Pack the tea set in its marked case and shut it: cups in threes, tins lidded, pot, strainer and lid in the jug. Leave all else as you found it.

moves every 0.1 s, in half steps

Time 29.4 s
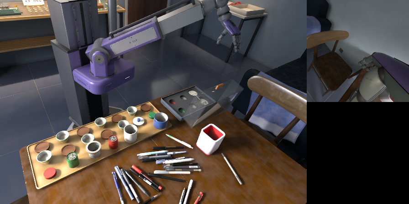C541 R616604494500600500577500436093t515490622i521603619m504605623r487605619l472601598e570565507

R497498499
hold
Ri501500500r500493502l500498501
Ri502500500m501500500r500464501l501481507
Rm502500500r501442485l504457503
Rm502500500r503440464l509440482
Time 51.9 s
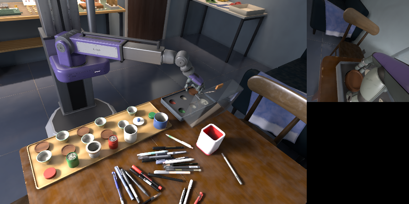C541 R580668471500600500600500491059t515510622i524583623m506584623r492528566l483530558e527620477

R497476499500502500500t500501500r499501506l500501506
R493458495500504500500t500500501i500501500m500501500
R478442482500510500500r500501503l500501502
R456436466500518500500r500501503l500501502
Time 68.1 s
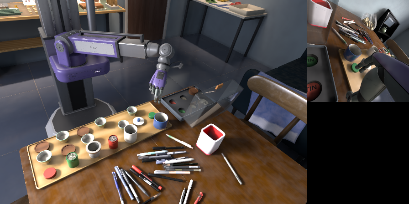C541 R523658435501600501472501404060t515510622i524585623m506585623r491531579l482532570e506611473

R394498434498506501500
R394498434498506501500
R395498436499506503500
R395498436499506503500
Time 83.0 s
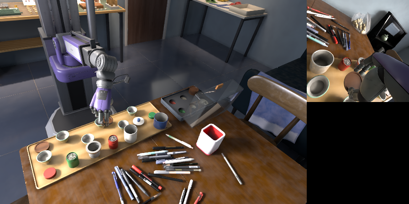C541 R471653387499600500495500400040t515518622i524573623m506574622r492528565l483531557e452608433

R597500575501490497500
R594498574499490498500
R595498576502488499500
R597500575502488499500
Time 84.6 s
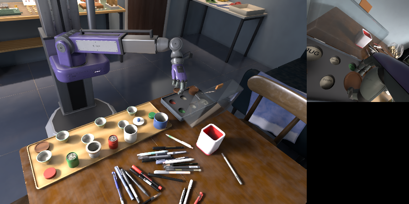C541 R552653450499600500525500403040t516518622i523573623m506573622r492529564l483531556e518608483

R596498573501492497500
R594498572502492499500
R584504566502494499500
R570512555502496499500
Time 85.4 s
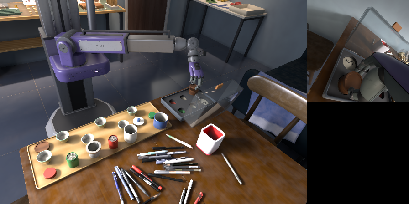C541 R580658471500600500532500405040t515518622i523573623m507574623r492529564l483531556e542611499

hold
hold
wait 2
R498498496506500499500
R500502491514500497500
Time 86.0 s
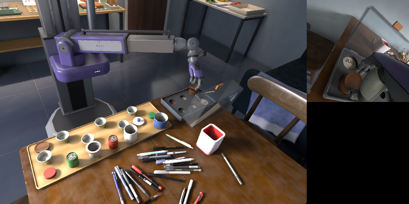C541 R580659470501600503532503405040t515518622i523573623m507574623r492529564l483531556e542611498

R501504488521500497500
R501506493518500496500
R498506496
R497508499
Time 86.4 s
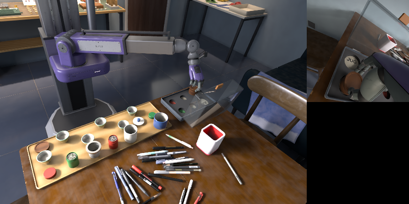C541 R580660469503599513532511406040t515518622i523573623m507574623r492529564l483531556e541611492

R498508501t503516496i500493499m499493498
R498506501
R498498501
hold
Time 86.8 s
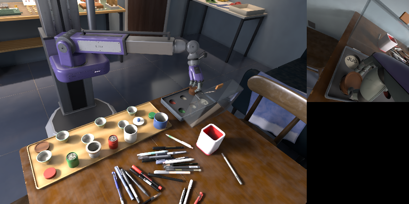C541 R580661469503599513532511406040t516518622i523573623m506573622r492529564l483531556e541612492

hold
hold
hold
hold
R498486501486500503500
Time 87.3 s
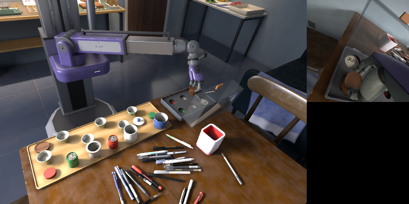C541 R580661469503599512532510406040t516518622i523573623m506573622r492529564l483531556e541612492

R499476503474498506500
R499480503479498503500
R498492501492500502500
hold
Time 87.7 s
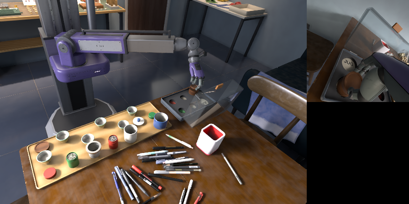C541 R580658469500600500532500405040t516518622i523573623m506573622r492529564l483531556e542611498

hold
R498498501504500498500
R497502499519500493500
R496506497530500489500
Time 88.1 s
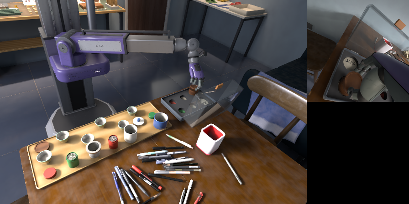C541 R580659470503600509532507406040t516518622i523573623m506573622r492529564l483531556e542611496

R496506497522500491500
R498506496
R498508501502500499500
R498508501
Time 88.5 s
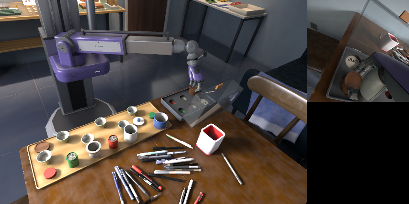C541 R580661470505599516533513406040t516518622i523573623m506573622r492529564l483531556e540611491

hold
R497500499
R497498499
Rt500516496
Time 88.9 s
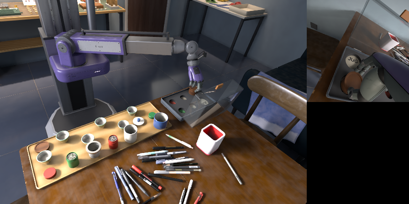C541 R580661470505599516533513406040t516518622i524573623m506573622r492529564l483531556e540611491

hold
hold
hold
hold
Rt501509499i499496500m500496500
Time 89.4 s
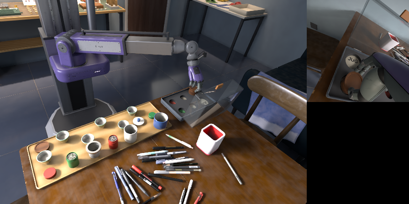C541 R580661470505599516533513406040t515518622i524573623m506573622r492529564l483531556e540611491

Rt500501500i500499500m500499500r500500499
Rt500499500i500501500m500501500r500500499l500500499
Rr499500500l499500500
Rt500499500i500502500m500501500r499500500l500500501
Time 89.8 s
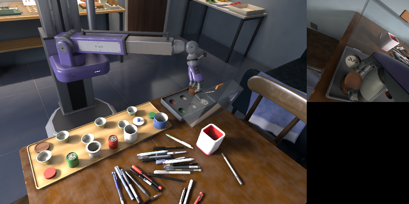C541 R580661470505599516533513406042t515517622i523574623m506575623r492529564l482531556e540611491

Rt500498500m500502500r500500501l501500500
Rt500495500i500505500m500505500l501500501
Rt500491500i500508500m500508500r500500505l501500505
Rt500492500m500507500r500501510l500500509
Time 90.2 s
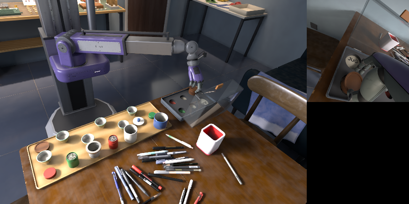C541 R580661470505599516533513406052t515513622i523579623m506580623r492529566l483531558e540612491

Rt500497500i500505500l500501510
Rt500501500r500502506l500501505
Rt500502500m500501500r500501503l500501502
R498490501493500504500r499501503l500501502
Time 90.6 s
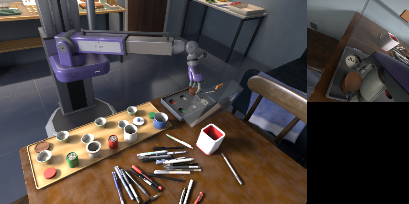C541 R580661470505599516533513406059t515510622i524584623m506584623r492530575l482532566e540612491

R499472503475498508500t500501500l500500504
R488462499470494508500t500501500l500500504
R463462485482490504500
R436472465495484503500
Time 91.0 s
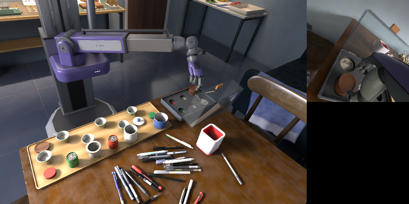C541 R577655468500600500536500407057t515512622i524584623m506584623r491531578l482532570e538608496

R410484449498476501500
R395494440500468500500
R387498438500462500500
R387498438500460500500
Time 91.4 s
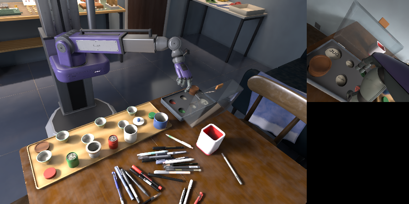C541 R556653456500600500556500417057t515512622i524584623m506584623r491531578l482532570e513608484

R386498436500456500500
R388498435500454500500
R388498437500454500500
R387498438500456500500
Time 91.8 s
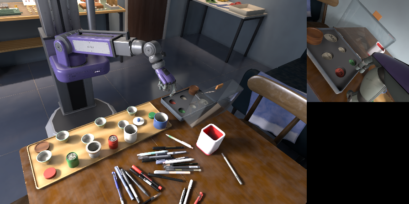C541 R532653442500600500580500440057t515512622i524584623m506584623r491531578l482532570e485608467

R386498436500456500500
R388500435500458500500
R388502435499460503500
R393508441499464503500
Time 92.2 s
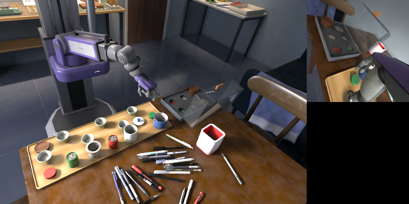C541 R511653430501600500594499465057t515512622i524584623m506584623r491531578l482532570e462609450

R408522449500472500500
R430534461500480500500
R459536476499486503500
R484528490
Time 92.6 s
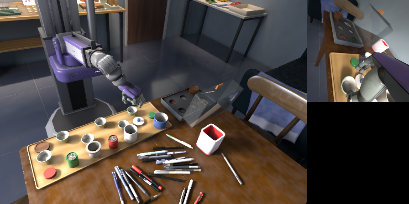C541 R493660420501600500599499484057t515512622i524584623m506584623r491531578l482532570e449614440

hold
R498502501500500500500
hold
hold
R498512501
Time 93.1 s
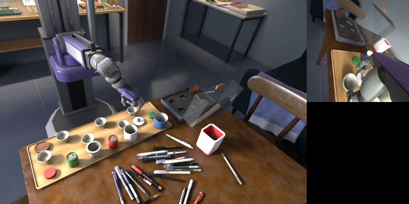C541 R492662420500600500599500485057t515512622i524584623m506584623r491531578l482532570e449616440

R497524499
R499528498
R500524500t500501500i500497500m500498500
R498514501t500505500i500494500m500495500
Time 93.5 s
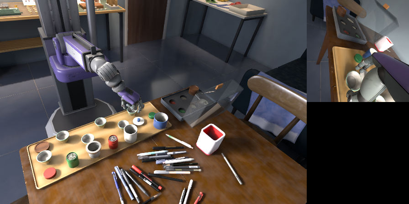C541 R492667419500600500599500485057t515512622i524583623m506584623r491531578l482532570e449620440

Rt500508500i500494500m500492500
Rt500509500i500494500m500495500
Rt500503500i500495500m500495500
Rt500499500i500499500m500498500
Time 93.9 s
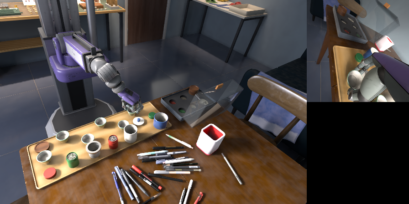C541 R492668420500600500599500485046t515517622i524578623m506578623r491531578l482532570e449621440

Rt501505499i500497500m500496499r500499497l501500498
Rt501513497i499495499m500494498r501499496l501499496
R498496501t501514497i499494499l502499496
R500482500t501515497i499491500m500491499r500499496l501499496
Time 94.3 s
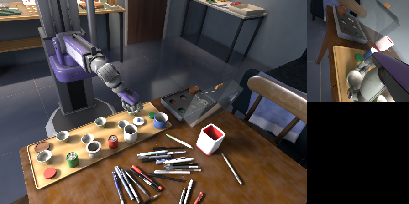C541 R492668420500600500599500485044t515517622i524577623m506577622r492530575l483531566e449621440

R505464502m500491498r500499496l501499496
R529454508i499491499r500499496l501499496
R554450514r500499496l501500496
R584462521m500492498r500499496
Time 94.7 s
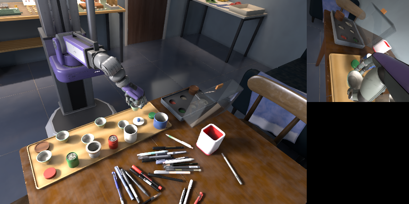C541 R498659421500600500599500485044t515517622i524576623m506576623r492529571l484530561e455614441

R605476528
R615490530t500516497r500499496l500500498
R618496531
R618498531i500493500r500500496l500500498
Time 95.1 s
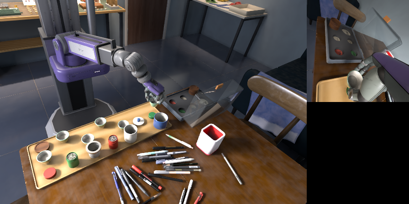C541 R523656427499600500599501485044t515517622i524575623m506576623r492528568l484530558e476611444

R617498529
R615498530499498498500
R616498532r500500497
R618498531
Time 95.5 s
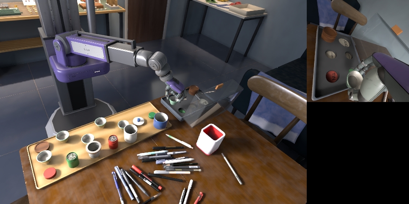C541 R548656434499600500599501486044t515517622i524576623m506576623r492528565l484531557e500610448

R615500530
R605506526
R587512522
R556520515
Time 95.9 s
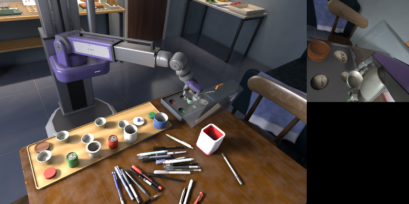C541 R571658440499600500599501486044t515517622i524576623m506576623r492528565l484531556e521611452

R529524508
R509514505t502515497i498492499r500501498
R501504502
hold
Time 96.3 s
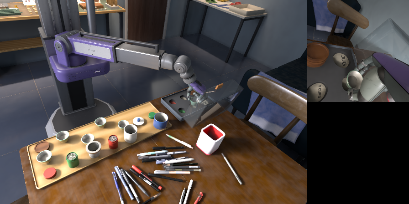C541 R575662441500600500599500486044t515517622i524575623m506576623r492528564l484531556e525614452

R497498499
hold
R497502499
R498506501
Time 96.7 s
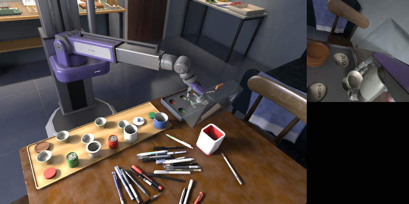C541 R575662441500600500599500486044t515517622i523576623m506576623r493529564l483531556e525614452

R498508501
R498506501
R498506501
R498506501
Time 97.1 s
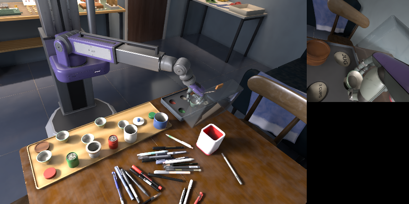C541 R575665441500600500599500486044t515517622i523576623m506576623r493529564l483531556e525616452

R498508501
R497508499
R497508499
R496510502
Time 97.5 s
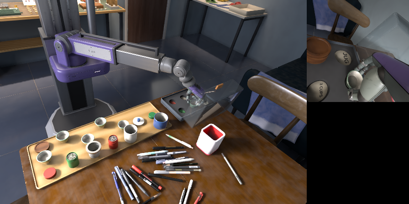C541 R575667441500600500599500486044t515517622i523576623m506576623r493529564l483531556e525618452

R496506502
hold
R498498501
hold
hold
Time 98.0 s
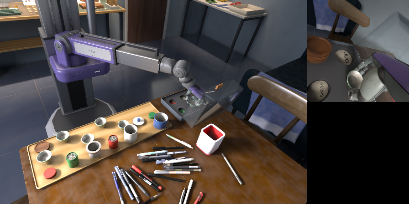C541 R575667441500600500599500486044t515517622i523575623m506576623r493529564l483531556e524619453

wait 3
Rt500509499i500496500m500496500r500500499
Rt500501500i500499500m500499500r500500499l500500501
Rt500499500i500501500m500501500r499500500l499500500
Rr499500500l501500500
Rt500499500i500501500m500501500r500500499l501500500
Ri500501500m500501500r501500500l501500500
Rt500496500i500504500m500504500
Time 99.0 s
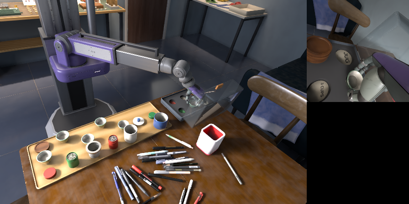C541 R575667441500600500599500486048t515515622i524578623m506578623r493529564l483530556e524619453

Ri500506500m500505500r500500503l500500506
Rt500498500r499501509l499501511
Ri500502500
R497488499t500501500l500501504
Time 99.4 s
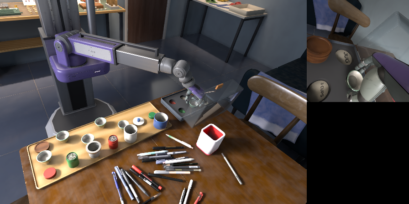C541 R575667441500600500599500486056t515511622i524583623m506582623r492529571l483531563e524619453

R497472499500502500500r499501503l500501502
R491454495500508500500t500499500i500501500m500501500r499501503l500501502
R477436489500518500500t500499500
R451432477500528500500r500501503l500501502
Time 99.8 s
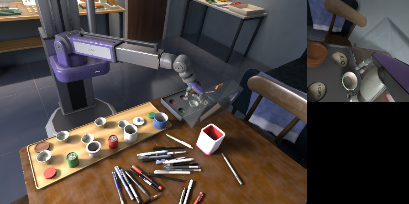C541 R574661440500600500598500482057t515512622i524583623m506583623r491530576l482532567e523612453

R421444463500540500500l500501502
R405462451500550500500l500500503
R398480448500554500500
R399492449500556500500
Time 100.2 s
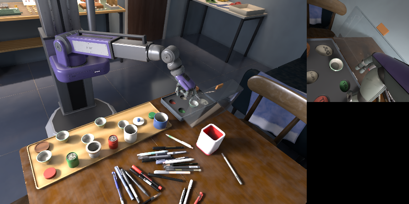C541 R555650431500600500585500448057t515511622i524584623m506583623r491531578l482532570e507605454

R402496450500556500500
R407498452498556501500
R410500453499558503500
R411500455499558503500
